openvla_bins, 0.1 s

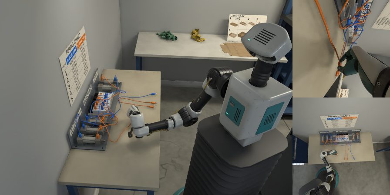R -49 114 1424, 46 10 88, -81 -37 46, 1, tips 12 36 124, 16 59 125, 7 45 63, -10 42 57, -22 41 51. Base. Camera 1864, 2 -79 -61

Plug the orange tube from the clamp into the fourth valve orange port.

122 119 124 125 115 121 1 128 129 128 128 127 128 128 128 128 128 128 128 128 128 128 128 128 128
